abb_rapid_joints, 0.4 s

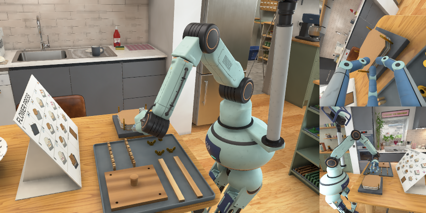R joints -28 36 102 -55 89 -31, 423 11 1029, -2 -92 -40, -2 40 -92, 16, tips 0 -16 147, 14 8 147, -14 8 147. Torso joints 287. Base. Camera 654 996 1545, -28 -87 -40, -96 29 2
MoveAbsJ [-28.3,35.6,102.3,-55.1,88.9,-30.9], vmax, fine, tool0;
g_MoveTo 16.2;
Set_thumb [0.0,-16.2,146.7];
Set_index [14.2,8.1,146.9];
Set_middle [-13.7,7.9,146.7];
Set_torso [287.1];
Set_base [0.0,0.0,0.0];

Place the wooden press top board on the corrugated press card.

MoveAbsJ [-26.6,28.0,103.7,-51.1,84.0,-37.0], vmax, fine, tool0;
g_MoveTo 24.0;
Set_thumb [0.0,-20.2,146.7];
Set_index [17.2,10.1,147.0];
Set_middle [-17.7,9.9,146.7];
Set_base [-0.2,0.0,0.0];
